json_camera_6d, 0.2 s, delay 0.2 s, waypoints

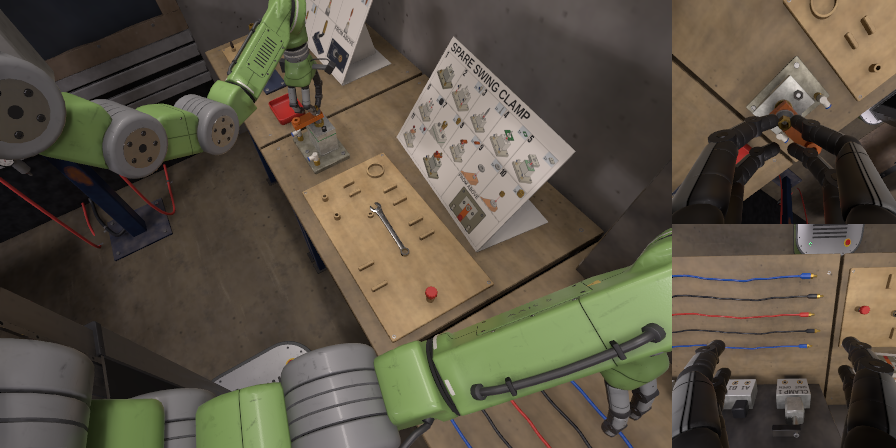R 305 178 493, 13 54 83, -46 -71 53, 126, tips 18 -74 147, 18 74 147, -18 74 147, -18 -74 147. L -71 -312 1021, 13 54 83, -30 82 -48, 12, tips 18 14 146, 18 -14 146, -18 -12 146, -18 12 146. Base. Camera 817, -14 -54 -83
{"right": {"position": [0.305, 0.178, 0.493], "rotation": [-0.878, 0.454, -0.153, -0.460, -0.709, 0.535], "gripper": 0.126, "thumb": [0.018, -0.074, 0.147], "index": [0.018, 0.074, 0.147], "middle": [-0.018, 0.074, 0.147], "ring": [-0.018, -0.074, 0.147]}, "left": {"position": [-0.071, -0.312, 1.021], "rotation": [0.944, 0.185, -0.272, -0.301, 0.822, -0.484], "gripper": 0.012, "thumb": [0.018, 0.014, 0.146], "index": [0.018, -0.014, 0.146], "middle": [-0.018, -0.012, 0.146], "ring": [-0.018, 0.012, 0.146]}, "base": [0.000, 0.000, 0.000]}

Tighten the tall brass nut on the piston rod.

{"right": {"position": [0.305, 0.179, 0.493], "rotation": [-0.878, 0.454, -0.152, -0.460, -0.709, 0.534], "gripper": 0.126, "thumb": [0.018, -0.074, 0.147], "index": [0.018, 0.074, 0.147], "middle": [-0.018, 0.074, 0.147], "ring": [-0.018, -0.074, 0.147]}, "left": {"position": [-0.066, -0.320, 1.024], "rotation": [0.667, 0.571, -0.478, -0.733, 0.618, -0.284], "gripper": 0.001, "thumb": [0.018, 0.008, 0.144], "index": [0.018, -0.006, 0.143], "middle": [-0.018, -0.005, 0.143], "ring": [-0.018, 0.005, 0.143]}, "base": [0.000, 0.000, 0.001]}
